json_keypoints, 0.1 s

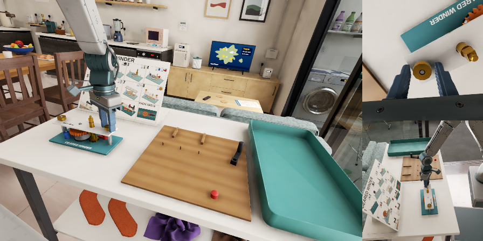R 489 97 86, 0 0 -100, 22 97 0, 36. Camera 100 -329 406, 82 33 -46, 42 -90 10
{"arm": {"points": [488.8, 97.1, 205.9, 482.7, 69.5, 85.9, 495.3, 124.3, 85.8]}}

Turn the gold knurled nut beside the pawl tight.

{"arm": {"points": [488.5, 96.5, 205.8, 493.5, 68.6, 85.9, 484.1, 124.1, 85.8]}}
